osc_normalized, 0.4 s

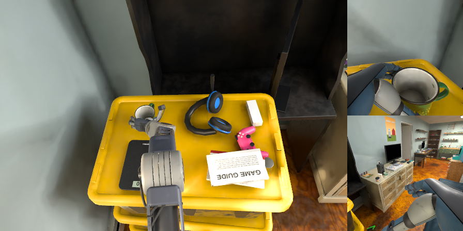R 507 -23 1403, -10 76 -65, 99 16 3, 81, tips 13 -10 103, 18 89 104, 3 90 105, -11 90 102. L 21 872 1083, -1 79 -62, 100 1 0, 81, tips 12 19 98, 17 -98 99, 3 -98 100, -10 -96 99. Camera 274 219 1963, -12 60 -79, 99 4 -12

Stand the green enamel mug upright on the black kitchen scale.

[0.000, 0.000, 0.000, 0.000, 0.000, 0.000, -1.00, 0.000, 0.000, 0.000, 0.000, 0.000, 0.000, 0.000, 0.000, 0.000, 0.000, 0.000, 0.000, 0.000, 0.000, 0.000, 0.000, 0.000, 0.000, -0.88, 0.000, -0.055, 0.022, 0.000, 0.083, 0.029, 0.000, 0.093, 0.029, 0.000, 0.095, 0.012]
